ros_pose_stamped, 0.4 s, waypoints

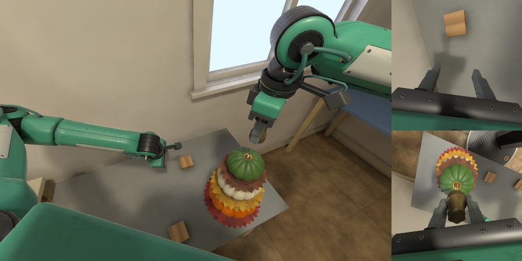R 426 -64 508, 0 0 -100, -93 37 0, 37. L 496 262 175, 37 1 -93, -91 -22 -36, 61. Base. Camera 133 21 791, 67 17 -72, 24 -97 0
right_pose: {position: {x: 0.4264, y: -0.0643, z: 0.5079}, orientation: {x: 0.562, y: -0.827, z: -0.001, w: 0.002}}
right_gripper: {position: 0.0365}
left_pose: {position: {x: 0.4955, y: 0.2616, z: 0.1753}, orientation: {x: -0.767, y: 0.613, z: -0.143, w: 0.123}}
left_gripper: {position: 0.0611}
base: {forward: 0.0000, left: 0.0000, turn_left: 0.000}

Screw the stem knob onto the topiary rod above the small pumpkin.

right_pose: {position: {x: 0.4267, y: -0.0641, z: 0.4846}, orientation: {x: 0.562, y: -0.827, z: -0.001, w: 0.002}}
right_gripper: {position: 0.0308}
base: {forward: 0.0001, left: -0.0001, turn_left: 0.000}
